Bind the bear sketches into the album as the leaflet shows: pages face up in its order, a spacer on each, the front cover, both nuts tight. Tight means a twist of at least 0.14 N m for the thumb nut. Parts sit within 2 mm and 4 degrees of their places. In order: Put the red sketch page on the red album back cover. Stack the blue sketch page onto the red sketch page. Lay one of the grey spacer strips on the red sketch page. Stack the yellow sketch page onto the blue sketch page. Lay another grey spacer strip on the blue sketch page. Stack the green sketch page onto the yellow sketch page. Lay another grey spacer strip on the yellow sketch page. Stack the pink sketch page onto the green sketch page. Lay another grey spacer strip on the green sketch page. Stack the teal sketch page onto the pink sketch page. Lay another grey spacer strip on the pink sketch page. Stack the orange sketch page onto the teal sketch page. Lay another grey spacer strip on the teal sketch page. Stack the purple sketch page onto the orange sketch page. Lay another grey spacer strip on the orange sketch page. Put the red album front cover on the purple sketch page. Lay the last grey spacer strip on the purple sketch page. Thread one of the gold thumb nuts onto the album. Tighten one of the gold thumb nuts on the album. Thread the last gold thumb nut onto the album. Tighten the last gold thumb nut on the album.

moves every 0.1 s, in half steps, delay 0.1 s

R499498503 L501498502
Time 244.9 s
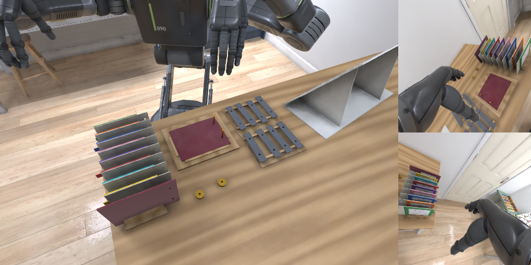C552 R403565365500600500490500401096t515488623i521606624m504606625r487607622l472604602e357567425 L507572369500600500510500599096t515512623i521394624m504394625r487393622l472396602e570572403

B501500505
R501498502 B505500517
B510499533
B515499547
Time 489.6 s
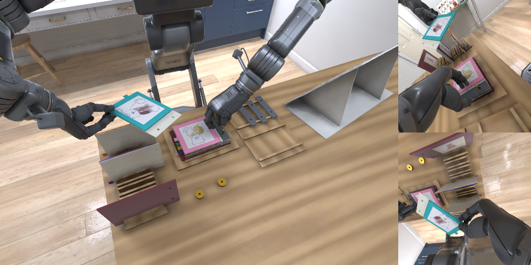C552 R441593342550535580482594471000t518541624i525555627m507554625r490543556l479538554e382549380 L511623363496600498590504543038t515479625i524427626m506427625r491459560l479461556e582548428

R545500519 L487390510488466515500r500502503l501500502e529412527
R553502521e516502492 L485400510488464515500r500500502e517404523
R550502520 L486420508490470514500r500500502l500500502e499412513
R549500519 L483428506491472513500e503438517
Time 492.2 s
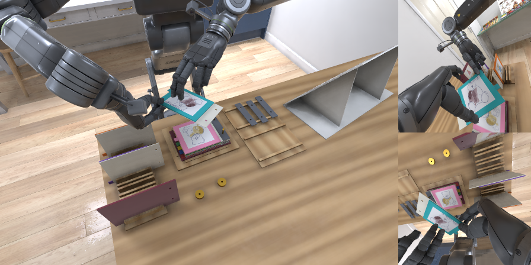C552 R469596351550535580481594471000t518541624i525555627m507554625r490543556l479538554e393551376 L490590359480594472550534580096t514526616i522378613m505383617r485415616l475437603e582542427

Lt501509492i499493494m499487492r503461493l493443486
Lt501504495r502484492l500479485
Li500499499m500496497r502490494l501492491
L500506500503498501500t500494505i500506505m500507506r500501503l503502502
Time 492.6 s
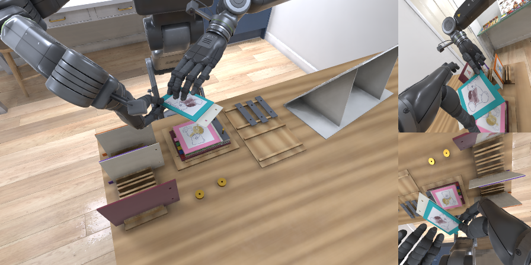C552 R469596351550535580481594471000t518541624i525555627m507554625r490543556l479538554e393551376 L490590359480594472550534580096t515536607i521371607m504370609r487372606l470378587e582542427

L500522493512496504500t500488510i500511510m500511510r500509508l501502503
L498534489518494506500t500495505i500501501m500501500r500505504
L497538488515496505500t500502499i500501500m500502501r500502501
L495538492511498503500t500501499i500505503m500504502r500503502l501504504
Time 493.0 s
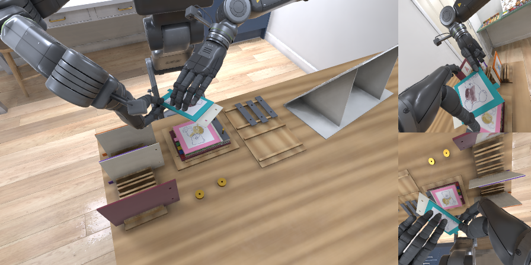C552 R469596351550535580481594471000t518541624i525555627m507554625r490543556l479538554e393551376 L489597357478596481546527584096t515529613i521376612m504376613r487377611l471381590e580544425

L494534494506498501500t500498501i500504504m500505504r500504503
L496524498t500496502i500504503
L498510501t500497502m500501501
L501500502
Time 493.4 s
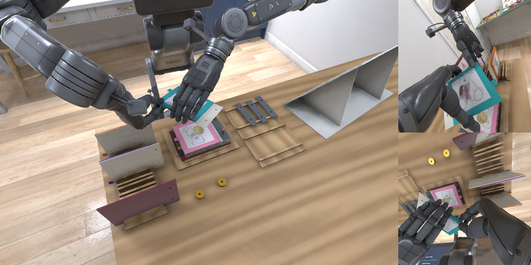C552 R469596351550535580482594471000t518541624i525555627m507554625r490543556l479538554e393551376 L488602356478596483545525585096t515526615i521382616m504381617r487381614l472385594e578548424

Lt500498501i500503502m500502501
Li500500501m500500501
Lt500494504i500505504m500505503r500504503l500505504
Lt500491506i500505503m500505503
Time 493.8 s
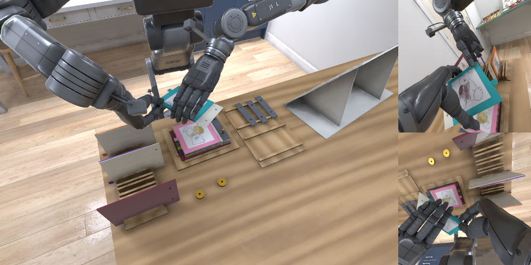C552 R469596351550535580481594471000t518541624i525555627m507554625r490543556l479538554e393551376 L488602356478596483545525585096t515523617i521383618m504383619r487382615l472386595e578548424

Lt500497502i500507504m500506503r500505503l500505504
Lm500505503r500505503l500505503
Lt501499500i500501501m500499500r500506504l500505503
Lt500488505i500502501m500499499r500505503l500503502
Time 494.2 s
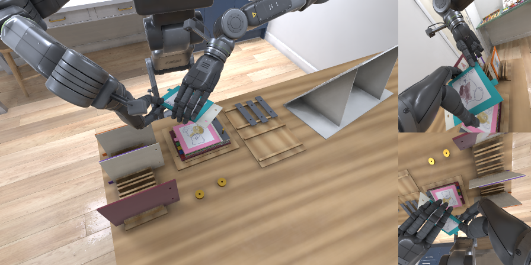C552 R469596352550535580481594471000t518541624i525555627m507554625r490543556l479538554e393551376 L489602356478596483545525585096t515520619i521387621m504389623r488389620l472394600e578548424

Lt499483506i500505501m500500499
Lt500483505i500506502m500502500r500503501
Lt500486504i500507502r500505501
hold
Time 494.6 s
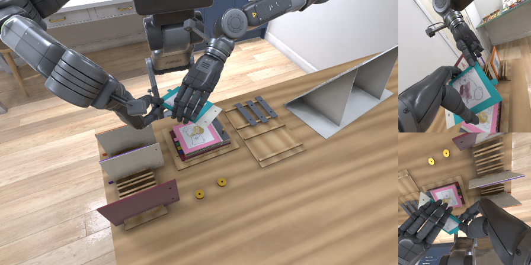C552 R469596351550535580481594471000t518541624i525555627m507554625r490543556l479538554e393551376 L489602356478596483546525585096t515516621i521388620m504389622r487389620l472394601e578548424

hold
Lr500504501
hold
hold
Lt500489503i500505502m500500501
hold
Lm500499501
Lm500498500
Lm500498500
Lm500498500
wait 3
Rt501514495i498492498m499495498
Rt501500500i500499500m500499500
Rt500499500i500501500m500501500
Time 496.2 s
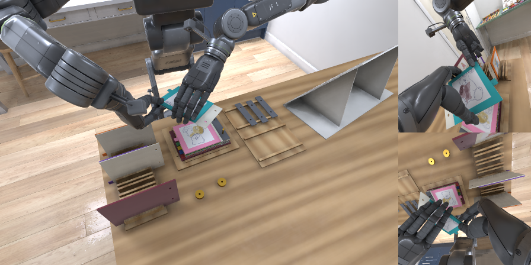C552 R469596351550535580481594471000t518540624i525556627m507554625r490543556l479538554e393551376 L489602356478596483546525585096t514516621i521388620m504386623r487389620l472394601e578548424

R497496499t500499500i500504501m500502500
R483488480497498499500t500499500i500503500m500503500
R468478461490494499500t500499499i500506500m500503499
R458480463472486501500t499497499m500503500r500500501 L502504503502494499500
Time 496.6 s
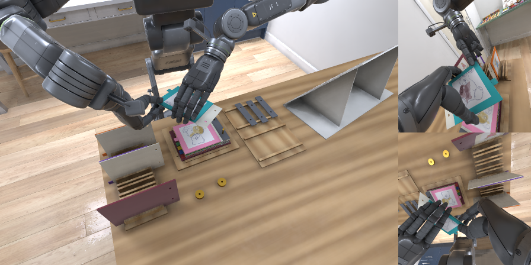C552 R467594348549536580482593469005t518538625i525558627m507557625r490543556l479538554e393550376 L489602356478596483545526585096t515516621i521387620m504386623r487389620l472394601e578548424

R456486478457476503500t498498500i499503499l500500502 L504510502503486498500
R455490493451472505500t498498501i499500499r501497504l500501504 L507514503505478497500e487512491
R458492498448470504500i499499499r500499504 L507518503508472495500
R460494499447470505500t499499500i500499499r500497504l500501503 L508526502511466495500
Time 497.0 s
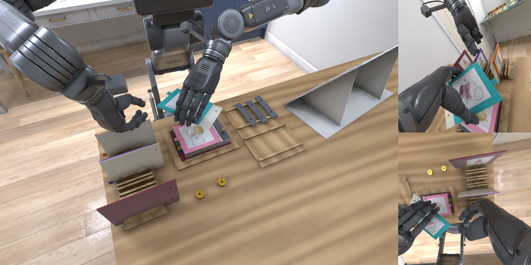C552 R457593343534560572488579440010t516535625i524561626m507559625r490541560l479538557e384545379 L490605356482597484535522591096t515516621i521387620m504386623r487389620l472394601e576550422

R461494501448472504500i500499499r500498503 L510530501511460495500
R458494500448470504500r500499503l501500502 L513532501512458493500
R458496500448470504500t499500500r500500502l501500501 L513530501512458493500
R459498502450472503500r500500502 L510530501512458493500e459512476
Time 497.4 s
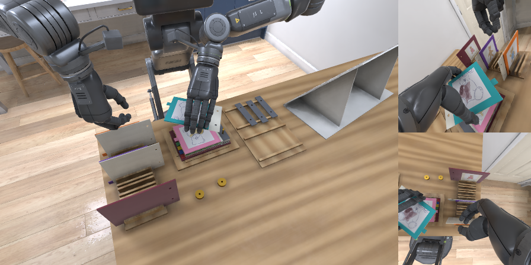C552 R447593342518585549503550413010t516534624i524560625m507559625r490539564l479539559e371543387 L492612356490599489508512599096t515516621i521387620m504386623r487389620l472394601e570556419

R460498504450472503500m499500500r500501502 L510530501512460493500
R458498505448470504500 L512528500512460493500
R457500503448470504500 L512528500512462493500
R459508502450472503500 L508522502508470495500
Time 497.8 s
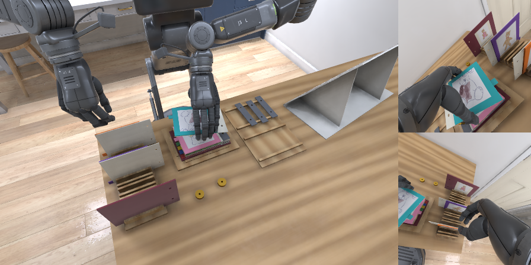C552 R437594341508598517522515404010t515534624i524560625m506559625r490540566l479539560e358544398 L494619356497600496478504598096t515516621i521387620m504386623r487389620l472394601e561559415

R462520503454474503500 L508516502507476496500
R473536505468482501500 L507512500505482497500
R486546504481490500500 L504508502503488498500
R495534503491494501500
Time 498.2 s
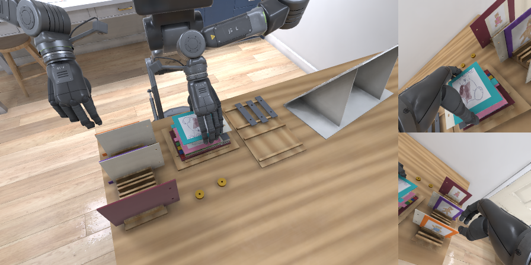C552 R430600340506599489537488408010t515534624i524560625m506559625r490540566l479539560e350546408 L496623356500600500462500593096t515516621i521387620m504386623r487389620l472394601e557561413

L503500501
R501498502
hold
R501500502 L500498504
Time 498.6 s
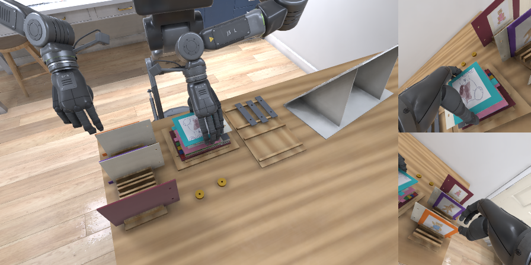C552 R430603340505599487539486409010t515534624i524560625m506559625r490540566l479539560e350546409 L496623356501600501461499592096t515516621i521387620m504386623r487389620l472394601e557562413

R499512503 L500508507e496498498
R499526503 L499518510
R499528503 L497516507501502502500
R499526503 L500512504
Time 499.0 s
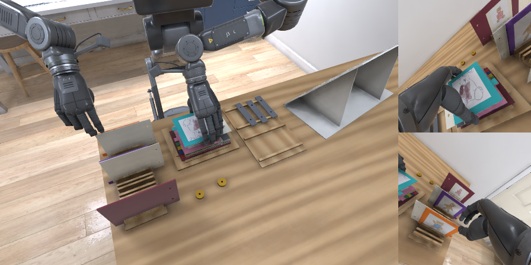C552 R429607340505599487539486409010t515534624i524560625m506559625r490540566l479539560e350547408 L496626357501600501461499592096t515516621i521387620m504386623r487389620l472394601e557562413

R501522502 L501508502500500500500
R501518502 L502508503
R501510502
L501500502
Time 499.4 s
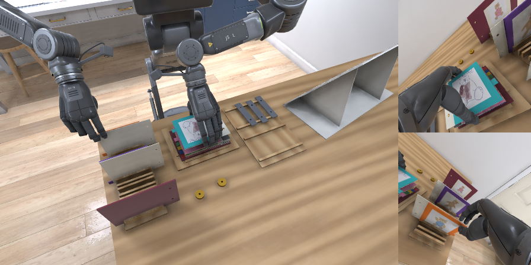C552 R429612340505599487539486409010t515534624i524560625m506559625r490540566l479539560e351549408 L496628357500600501462499592096t515516621i521387620m504386623r487389620l472394601e556563414

hold
hold
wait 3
R502494503
hold
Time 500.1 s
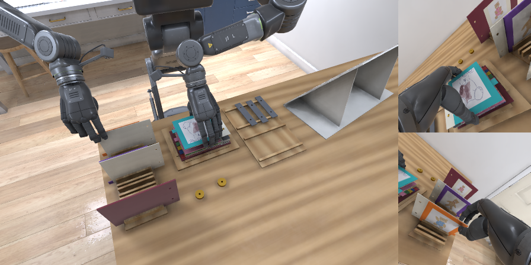C552 R429612340505599487539486409010t515534624i524560625m506559625r490540566l479539560e351549408 L496628357500600501462499592096t515516621i521387620m504386623r487389620l472394601e556563414

hold
hold
L502500503
L502504503
L501508502
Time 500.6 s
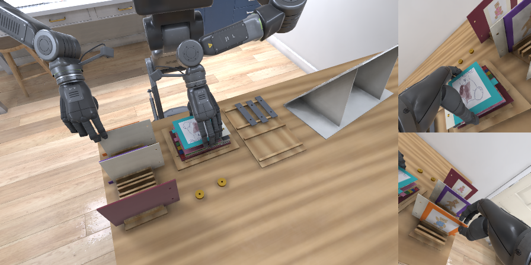C552 R429611340505599487539486409010t515534624i524560625m506559625r490540566l479539560e351549408 L496629357500600501462499592096t515516621i521387620m504386623r487389620l472394601e556564414

R501498502 L501508502
hold
hold
L501498502
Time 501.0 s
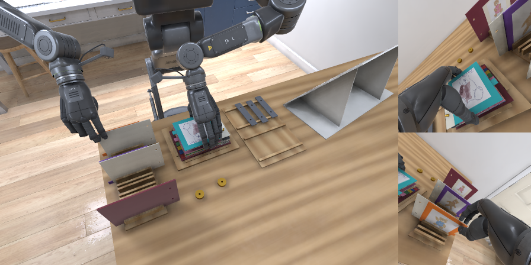C552 R429611340505599487539486409010t515534624i524560625m506559625r490540566l479539560e351549408 L496630357500600501462499592096t515516621i521387620m504386623r487389620l472394601e556565414

hold
Rt500503500i500498500m500498500
Rt500505500i500496500m500496500 L501504502
Rt500505500i500496500m500496500 L501508502
Rt500505500i500495500m500496500 L500506504
Rt500500499i500495500m501500500
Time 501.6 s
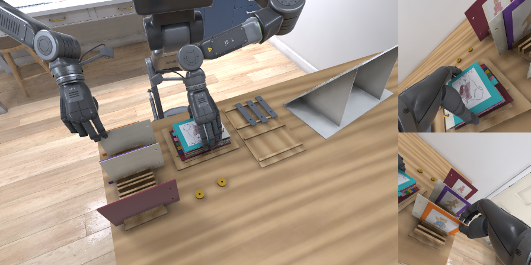C552 R429611340505599487539486409003t515538625i524556626m506556625r490540566l479539560e351549408 L496632357500600501462499592096t515516621i521387620m504386623r487389620l472394601e556565414

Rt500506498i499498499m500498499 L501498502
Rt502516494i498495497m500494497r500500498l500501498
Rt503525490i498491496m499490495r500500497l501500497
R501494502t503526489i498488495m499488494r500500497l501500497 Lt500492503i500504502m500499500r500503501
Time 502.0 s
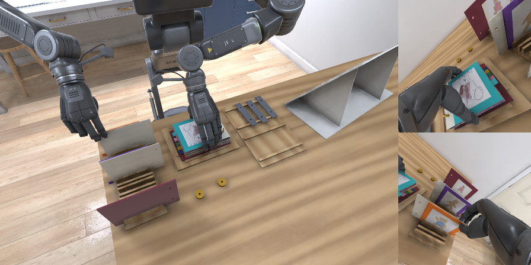C552 R429612340505599487539486409000t515541624i524555625m507555625r490540564l479539558e351549408 L496632357500600501462499592096t515516621i521387620m504386623r487389620l472394601e556566414

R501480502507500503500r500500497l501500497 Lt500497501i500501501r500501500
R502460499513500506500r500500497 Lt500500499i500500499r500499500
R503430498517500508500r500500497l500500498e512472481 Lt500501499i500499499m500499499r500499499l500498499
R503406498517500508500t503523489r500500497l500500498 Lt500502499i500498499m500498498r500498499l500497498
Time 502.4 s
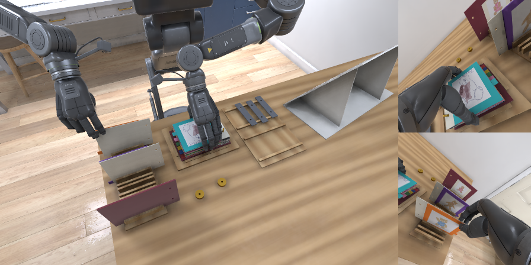C552 R429604340502600495539495408000t515541624i525555625m507555625r490540561l479539555e352546406 L495632357500600501462499592096t515517620i521386619m504385623r487388619l472394601e556566414

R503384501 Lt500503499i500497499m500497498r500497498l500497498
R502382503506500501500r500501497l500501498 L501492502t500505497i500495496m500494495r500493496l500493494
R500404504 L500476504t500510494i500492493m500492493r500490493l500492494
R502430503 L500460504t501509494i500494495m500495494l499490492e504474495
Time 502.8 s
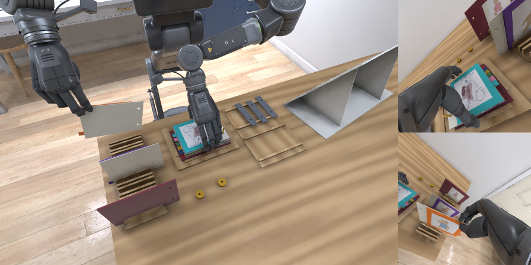C552 R429581340500600500539500408000t515541624i525555625m507555625r490541557l479540552e353540404 L495630357500600501462499592096t515524617i521380615m504379617r487381614l472388597e556565414

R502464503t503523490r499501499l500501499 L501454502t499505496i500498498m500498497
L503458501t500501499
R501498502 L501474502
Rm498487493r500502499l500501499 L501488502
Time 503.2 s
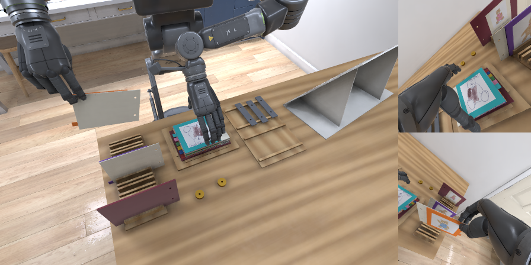C552 R429577340500600500539500408000t515541624i525555625m507555625r490542556l478541551e353539404 L495622357500600501462499592096t515529613i521378613m504377614r487377611l471381591e557560413

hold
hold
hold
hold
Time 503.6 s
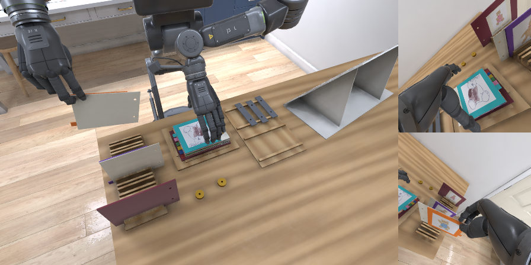C552 R429577340500600500539500408000t514541624i525555625m504555625r490543556l478542550e353539404 L495622357500600501462499592096t515529614i521378613m504377614r487377611l471381590e557560413

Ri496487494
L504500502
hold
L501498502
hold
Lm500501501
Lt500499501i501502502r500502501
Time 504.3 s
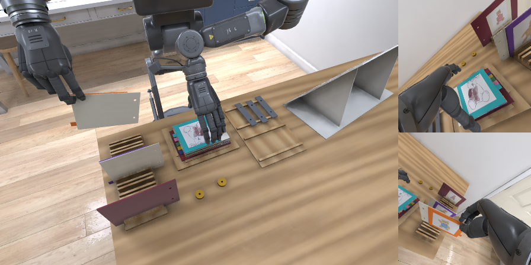C552 R429577340500600500539500408000t514541624i523555625m504554625r490543556l478542550e353539404 L496622357500600501462499592096t515529614i521378613m504377614r487377611l471381590e557560413

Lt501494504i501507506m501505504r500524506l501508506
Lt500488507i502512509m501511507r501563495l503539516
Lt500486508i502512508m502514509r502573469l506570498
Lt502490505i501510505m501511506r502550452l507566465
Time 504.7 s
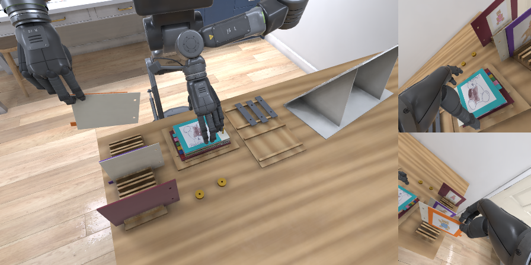C552 R429577340500600500539500408000t514541624i523555625m504554625r490543556l478542550e353539404 L496622357500600501462499592096t515518620i523389622m506387622r488441604l474426605e557560413

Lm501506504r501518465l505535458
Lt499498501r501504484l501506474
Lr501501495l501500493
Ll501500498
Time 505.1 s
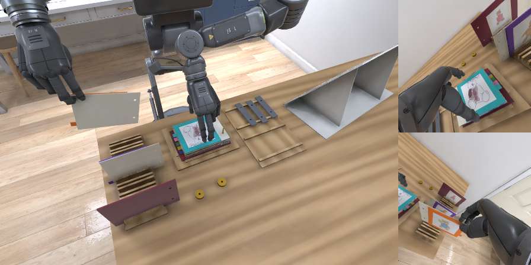C552 R429577340500600500539500408000t514541624i523555625m504554625r490543556l478542550e353539404 L496622357500600501462499592096t516513623i523394624m506393626r490460568l479461563e557560413

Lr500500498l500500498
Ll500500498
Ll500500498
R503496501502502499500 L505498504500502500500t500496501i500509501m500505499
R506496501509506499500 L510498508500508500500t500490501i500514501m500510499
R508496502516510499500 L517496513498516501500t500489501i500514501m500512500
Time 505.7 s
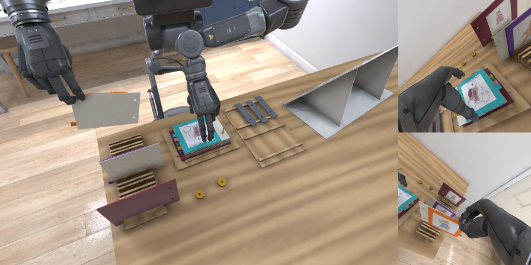C552 R429577340500600502538501408000t514541624i523555625m504554625r490543556l478542550e354539403 L496622357500600501463499593096t515510624i523401625m506397625r490460566l479461560e559560414

R510498501523516500500 L524496516498524501500t500487500i501513500m500513500
R510498501529520498500 L531496519498530501500t500488500i501512500m500513500
R512498500532522499500 L536496524500536500500t500488500i500512500m500512500e558482532
R512500500534524498500 L540496527500542500500t500487500i500512500m500512500e565478540
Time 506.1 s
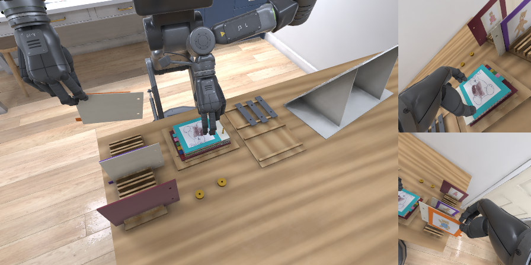C552 R431577340503598520527519405000t514541624i523555625m504554625r490543556l478542550e359537397 L501622360500600500481500598062t515493624i524418625m506414625r490460566l479461560e569558419

R510502501536524497500 L543496527498544501500t500489500i500511500m500512500e566478546
R510504501537524498500 L544498529498546501500t500490500i500505500m500512500
R510506501537524498500t503523490i497486494 L544496529498546501500t500492500i500503500m500505500
R513510501537524498500 L544496529499546503500t500497500m500503500
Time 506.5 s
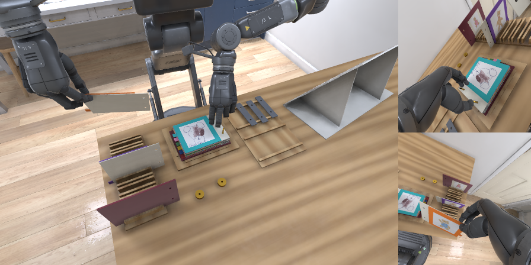C552 R434578340511589544511543410000t514541624i523555625m504554625r490543556l478542550e366537390 L510622366501600499514500599035t515480624i524430625m506429625r490460566l479461560e583554429

R510514501537524498500 L546496528501546502500m500501500
R510518501536524497500 L544496529500546500500t500497499i500503499m500503499r500500499l500500499
R510522501536524497500 L544498529500546500500t500499500i499500500m500501500r500499500e534458540
R509524504535524499500 L544498529499546503500t500498500i500501500r500499500
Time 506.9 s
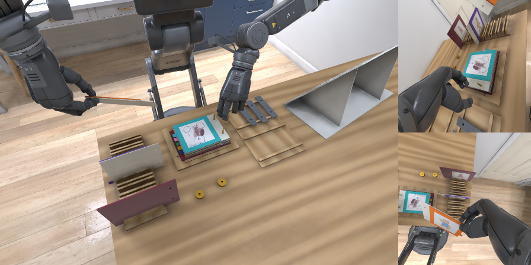C552 R436581341523574563497566425000t514541624i522555625m504554625r490543556l478542550e372539386 L520621372500600499547501588029t515476624i524432625m506431625r490460565l478461559e592547439

R509526504537524498500 L546496528499546503500t500494499i500502500m500502500r500500499l501500499
R509528504536524497500 L546496528500546500500t500499500i500499500m500500501r500501500l501500500
R509530504534522498500 L545496526499546498500t500501500m500499500l500500501
R509530504532520499500 L540498527498544501500r500500501l500500501
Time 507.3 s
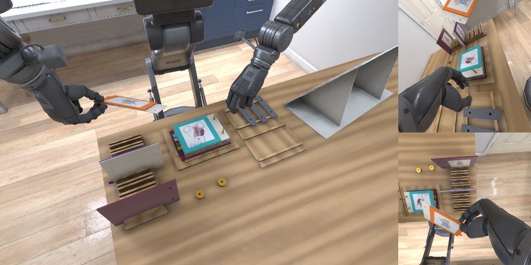C552 R439587342536554576487583446000t514541624i522555625m504554625r490543556l478542550e378543382 L529621377499600499573501568026t515473624i524432625m506432625r490460565l479461559e597541446

R507526503529520498500 L536506527499542503500
R505522504525518499500 L532514525498536501500
R505516504518512498500 L522526517500524500500
R504510502513508499500t502523490 L510532508500514500500
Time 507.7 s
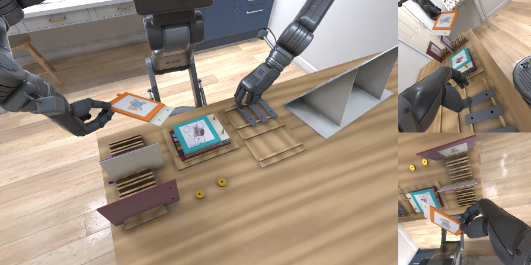C552 R441592342547538579482593467000t514541624i522555625m504554625r490543556l478542550e382547380 L537623382498600498589503546029t515475624i523431625m506431625r490460566l479461560e599547451

L502520503
hold
hold
hold
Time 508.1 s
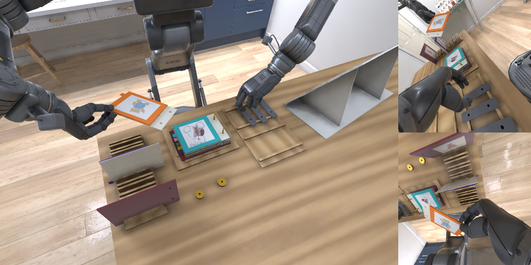C552 R441593342550534580482594471000t513541624i522555625m504554625r490543556l478542550e383547380 L537627382498600499591503542029t515475624i523431625m506431625r490460566l479461560e599549451

R500498504
hold
L498498501
hold
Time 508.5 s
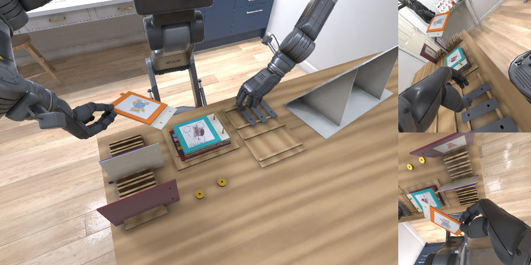C552 R441593342550534580482594471000t513541624i522555625m504554625r490543556l478542550e382547380 L537627382498600499591503542029t515475624i523431625m506431625r490460566l479461560e599549451

hold
L499514503
L498528501
L498532501
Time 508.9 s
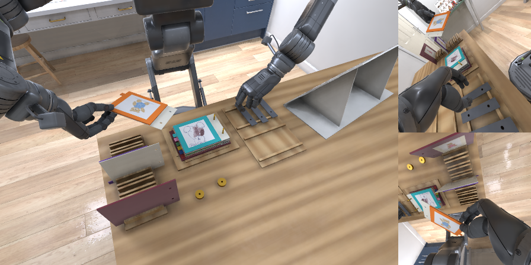C552 R441593342550534580482594471000t513541624i522555625m504554625r490543556l478542550e382547380 L537629382498600499591503542029t515475624i523431625m506431625r490460566l479461560e598551450

L498530501e494510490
L499524503
L499518503
L498512501
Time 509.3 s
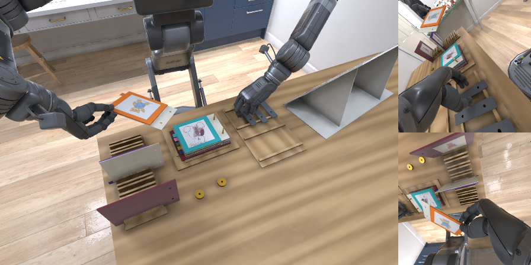C552 R441593342550534580482594471000t513541624i522555625m504554625r490543556l478542550e382547380 L537635382498600499591503542029t515475624i523431625m506431625r490460566l479461560e597553449

Rt501523490i498485493 L497504499
L498500501
L499502503
hold
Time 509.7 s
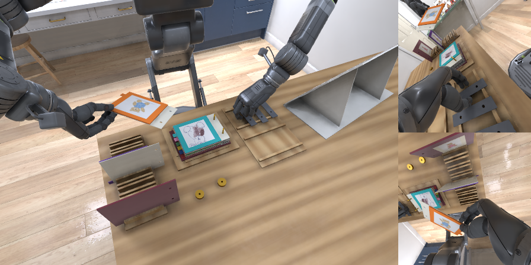C552 R441593342550534580482594471000t513540624i523554625m504554625r490543556l478542550e382547380 L536637382498600499591503542029t515475624i523431625m506431625r490460566l479461560e597554448

hold
Lt500498500i500502500m500502500
Lt500496500i500504500m500504500
Li500504500m500504500
Lt500496500i500505500m500505500
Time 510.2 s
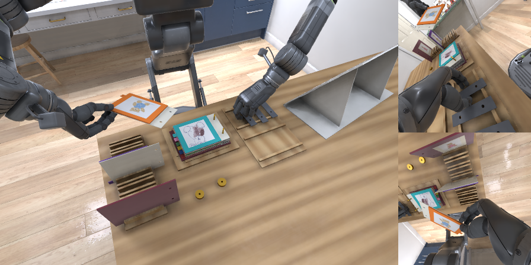C552 R441593342550534580482594471000t513540624i523554625m504554625r490543556l478542550e382547380 L536637382498600499591502542024t515473624i523434625m506434625r490460566l479461560e597554448

Lt500497500i500504500m500504500
Lt500498500i500501500m500501500
Lt500493498i500502499m500502499r500500498l500500498
Lt501488497i499504499m500504498r500500497l501500497
Lr500500497
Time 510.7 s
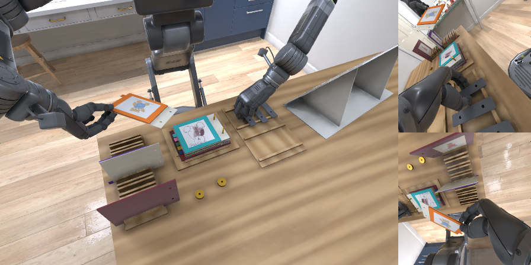C552 R441593342550534580482594471000t513540624i523554625m504554625r490543556l478542550e382547380 L536637382498600499591502542020t515471624i524436625m507436625r490460564l479461558e597554448

Lt501488497i499507498m499506498r500500497l501499497
Lt501488497m499507498r500500497
Lr500500497l500500498
Lr500500497l500500498
